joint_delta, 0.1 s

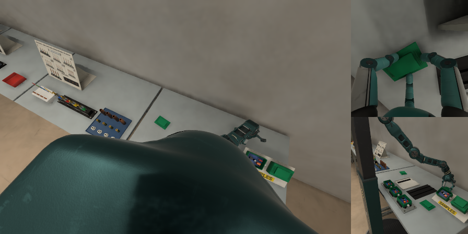R joints 32 33 42 -18 -40 -155, 505 -301 23, -5 -1 -100, -67 74 3, 58, tips 0 -36 152, 32 18 152, -33 19 152. Torso joints 836. Base. Camera 85 27 859, 39 18 -90, 43 -90 0

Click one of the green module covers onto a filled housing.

R499502493495503504493t500503500i497499500m503498500 B500500500
